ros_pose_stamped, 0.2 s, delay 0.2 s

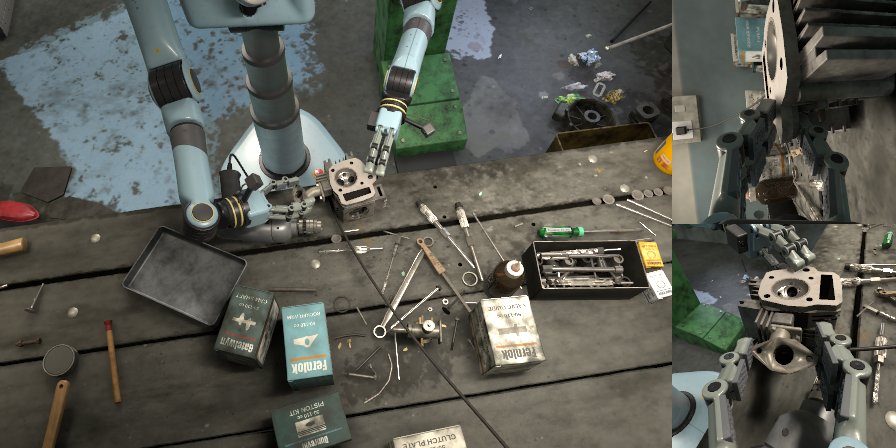R 524 109 94, -42 84 -33, 90 45 0, 55. L 475 273 84, 91 -33 -24, -23 8 -97, 16. Camera 1063 175 1019, -45 0 -90, 5 100 -2
right_pose: {position: {x: 0.5241, y: 0.1090, z: 0.0938}, orientation: {x: -0.429, y: -0.694, z: -0.305, w: 0.491}}
right_gripper: {position: 0.0552}
left_pose: {position: {x: 0.4747, y: 0.2726, z: 0.0840}, orientation: {x: -0.454, y: 0.645, z: -0.503, w: 0.354}}
left_gripper: {position: 0.0159}

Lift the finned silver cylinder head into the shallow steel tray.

right_pose: {position: {x: 0.5251, y: 0.1080, z: 0.1133}, orientation: {x: -0.432, y: -0.692, z: -0.306, w: 0.491}}
right_gripper: {position: 0.0459}
left_pose: {position: {x: 0.4755, y: 0.2705, z: 0.1025}, orientation: {x: -0.457, y: 0.651, z: -0.495, w: 0.350}}
left_gripper: {position: 0.0004}
